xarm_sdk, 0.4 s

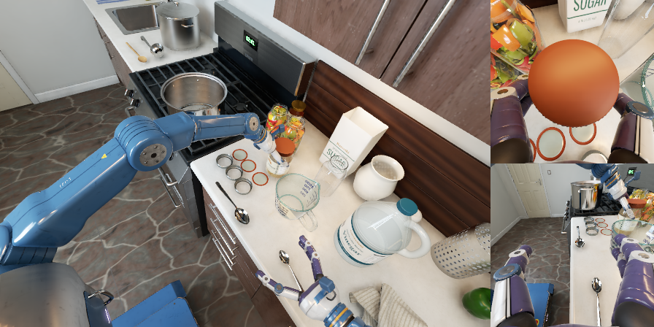R 567 -83 1092, -1 97 -26, 100 1 0, 126, tips 0 -72 146, 12 71 147, -12 71 147. L 842 228 1022, 63 -25 -74, -37 -93 0, 84, tips 0 52 145, 12 -48 146, -12 -50 146. Camera 355 -134 1681, 40 47 -79, 82 -57 8
right.set_servo_cartesian([567.2, -82.5, 1092.5, -179.7, -75.0, 90.3])
right.set_gripper_position(847)
right.move_thumb(0.0, -72.0, 145.7)
right.move_index(11.5, 70.7, 146.7)
right.move_middle(-11.5, 70.7, 146.7)
left.set_servo_cartesian([841.8, 227.9, 1021.8, 179.8, -42.6, -21.4])
left.set_gripper_position(565)
left.move_thumb(0.0, 52.0, 145.4)
left.move_index(11.5, -47.5, 146.4)
left.move_middle(-11.5, -50.4, 146.2)

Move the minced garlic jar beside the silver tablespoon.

right.set_servo_cartesian([566.8, -82.6, 1092.8, -179.8, -75.0, 90.4])
right.set_gripper_position(844)
right.move_thumb(0.0, -71.9, 145.8)
right.move_index(11.5, 71.4, 147.1)
right.move_middle(-11.5, 71.4, 147.1)
left.set_servo_cartesian([841.5, 228.1, 1052.8, 179.7, -42.9, -21.4])
left.set_gripper_position(467)
left.move_thumb(0.0, 9.3, 136.5)
left.move_index(11.5, -12.6, 140.4)
left.move_middle(-11.5, -14.4, 141.2)
